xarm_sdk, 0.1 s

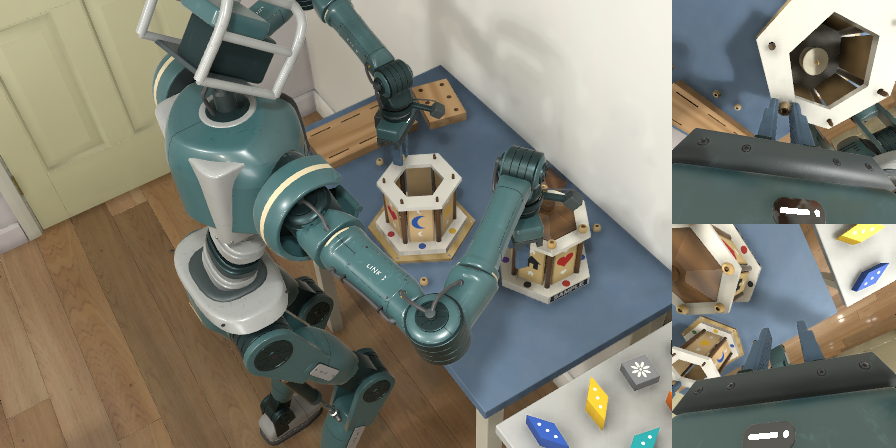R 340 -412 243, 0 0 -100, -42 -91 0, 36. L 367 -11 160, 0 0 -100, -84 -54 0, 17. Base. Camera -324 -1111 1413, 28 61 -74, 84 -53 -12
right.set_servo_cartesian([339.9, -411.5, 242.6, -180.0, -0.1, -24.7])
right.set_gripper_position(281)
left.set_servo_cartesian([366.7, -10.5, 159.7, -180.0, -0.2, -57.4])
left.set_gripper_position(130)
base.move(0.0, 0.0, 0.0)

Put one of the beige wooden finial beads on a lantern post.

right.set_servo_cartesian([340.3, -411.6, 242.3, -180.0, -0.1, -24.7])
left.set_servo_cartesian([367.1, -9.5, 155.7, -179.9, -0.1, -57.4])
left.set_gripper_position(62)
base.move(-0.1, 0.0, 0.0)
